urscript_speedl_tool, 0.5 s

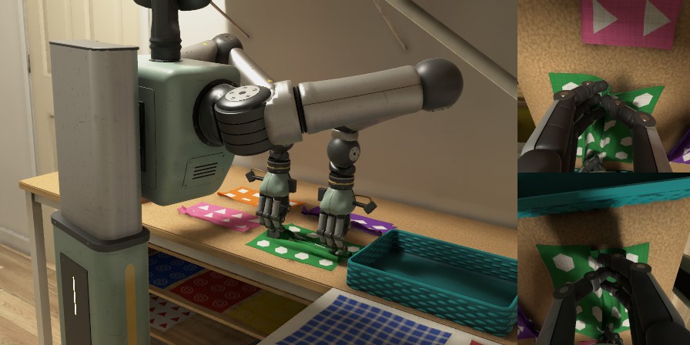R 203 560 1311, -1 100 -1, -61 -1 -79, 0, tips 0 -3 141, 23 0 144, 0 9 147, -23 0 143. L 60 559 1429, -1 100 -1, 61 1 79, 0, tips 0 5 142, 23 -3 144, 0 -11 147, -23 -2 144. Base. Camera 1373, 1 28 96, 100 -3 0

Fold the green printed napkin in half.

speedl(in_tool([0.000, 0.000, -0.044, 0.00, 0.00, 0.00]), a=5) # right
rq_move(255) # right
set_thumb([0.000, 0.000, 0.000]) # right
set_index([0.000, -0.002, 0.002]) # right
set_middle([0.000, 0.000, 0.000]) # right
set_ring([0.000, -0.003, 0.001]) # right
speedl(in_tool([0.000, 0.001, -0.045, 0.00, 0.00, 0.00]), a=5) # left
rq_move(255) # left
set_thumb([0.000, -0.003, 0.001]) # left
set_index([0.000, 0.002, 0.002]) # left
set_middle([0.000, 0.000, 0.000]) # left
set_ring([0.000, 0.002, 0.001]) # left
set_base([0.000, 0.000, 0.000])
